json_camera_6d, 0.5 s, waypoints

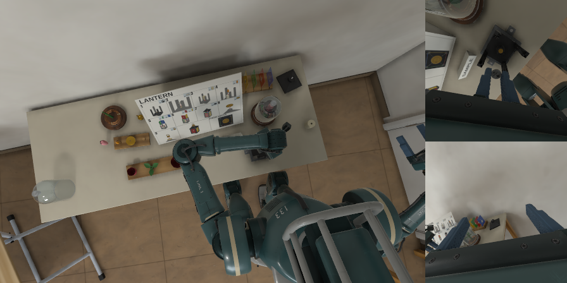R 709 -29 865, -43 -89 17, 87 -36 33, 110. L 205 19 999, -2 12 99, 51 86 -9, 19. Base. Camera 1922, 0 -11 -99
{"right": {"position": [0.709, -0.029, 0.865], "rotation": [0.231, -0.289, -0.929, 0.873, -0.360, 0.329], "gripper": 0.110}, "left": {"position": [0.205, 0.019, 0.999], "rotation": [0.860, -0.504, 0.078, 0.510, 0.856, -0.089], "gripper": 0.019}, "base": [0.000, 0.000, 0.000]}

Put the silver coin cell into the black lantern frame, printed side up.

{"right": {"position": [0.709, -0.029, 0.865], "rotation": [0.230, -0.289, -0.929, 0.873, -0.361, 0.329], "gripper": 0.110}, "left": {"position": [0.222, 0.023, 1.019], "rotation": [0.851, -0.520, 0.072, 0.525, 0.846, -0.093], "gripper": 0.016}, "base": [0.000, 0.000, 0.000]}
